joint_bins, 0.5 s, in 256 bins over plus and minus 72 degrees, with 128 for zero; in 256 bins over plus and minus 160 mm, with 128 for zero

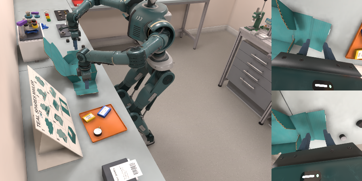R joints 90 50 -99 98 -87 76 -132, 476 -225 75, 0 11 -99, -1 -99 -11, 45. L joints 98 46 -110 95 -81 72 -135, 485 217 74, -2 -10 -100, 3 99 -10, 45. Torso joints 356. Base. Camera 641 1271 915, -32 -70 -64, -93 35 8

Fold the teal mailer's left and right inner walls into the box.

118 130 127 124 125 118 122 103 118 130 127 124 125 118 123 105 128 128 128 128
